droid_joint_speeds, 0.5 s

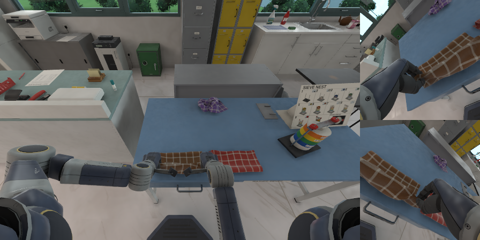R joints 39 -24 -48 118 -20 -64 3, 371 -113 902, 0 -1 -100, 100 0 0, 0, tips 18 49 120, 16 62 126, 4 58 124, -13 53 122, -28 55 109. L joints 45 65 -129 118 9 -76 100, 371 111 901, 0 0 -100, -100 0 0, 0, tips 19 -46 122, 23 -59 127, 5 -50 124, -12 -48 122, -28 -50 110. Torso joints 680. Base. Head 0 48. Camera 111 1 1540, 67 0 -75, 0 -100 0

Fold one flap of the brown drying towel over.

[0.08, 0.29, -0.23, 0.03, 0.04, -0.11, 0.16, 1.00, 0.000, 0.000, 0.000, 0.000, 0.000, 0.000, 0.000, 0.000, 0.000, 0.000, 0.000, 0.000, 0.000, 0.000, 0.000, -0.03, 0.14, 0.20, 0.03, 0.06, -0.01, -0.06, 1.00, 0.000, 0.000, 0.000, 0.000, 0.000, 0.000, 0.000, 0.000, 0.000, 0.000, 0.000, 0.000, 0.000, 0.000, 0.000, 0.001, 0.000, 0.000, 0.000, 0.00, 0.00]
